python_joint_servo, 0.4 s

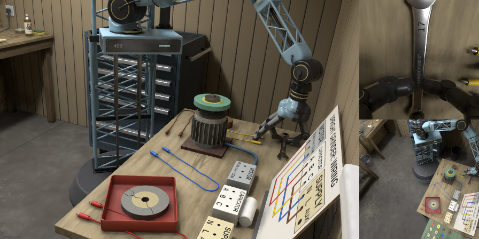R joints -53 66 -23 73 25 51 150, 672 499 8, -5 -8 -100, -58 -81 9, 9, tips 0 -18 158, 30 102 173, 0 14 161, -30 99 174. Torso joints 564. Base. Camera 1642 -234 575, -87 28 -40, 28 96 7
arm.servo_j([-0.920, 1.148, -0.398, 1.278, 0.442, 0.891, 2.618])
arm.gripper.move(0.009)
arm.move_thumb(0.000, -0.018, 0.158)
arm.move_index(0.030, 0.102, 0.173)
arm.move_middle(0.000, 0.014, 0.161)
arm.move_ring(-0.030, 0.099, 0.174)
torso.move(0.564)
base.move(0.000, 0.000, 0.000)

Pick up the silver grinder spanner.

arm.servo_j([-0.926, 1.120, -0.406, 1.290, 0.437, 0.904, 2.619])
arm.gripper.move(0.000)
arm.move_thumb(0.000, -0.009, 0.153)
arm.move_index(0.030, 0.096, 0.176)
arm.move_middle(0.000, -0.002, 0.151)
arm.move_ring(-0.030, 0.094, 0.177)
